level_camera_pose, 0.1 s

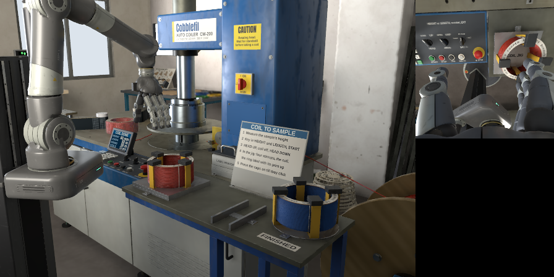R -235 268 1452, 0 100 -2, 66 -2 -75, 152, tips 0 -93 176, 30 91 178, 0 91 178, -30 91 178. Base. Camera 496, 0 23 97, 100 1 0
R441567613500600498566498425152t500500500i500500500m500500500r500500500 B500500500

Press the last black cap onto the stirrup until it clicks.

done
